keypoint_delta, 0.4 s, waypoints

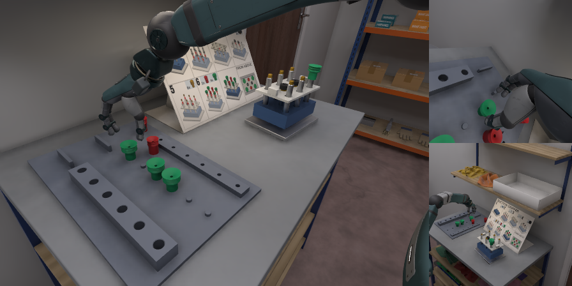R -184 284 478, 0 100 0, -94 0 35, 54, tips 15 13 125, 24 82 126, 7 81 125. Base. Camera 365, 3 54 84, 100 -5 0

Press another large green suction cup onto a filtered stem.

R500523500489500504511500495t500506500i500492500m500493500
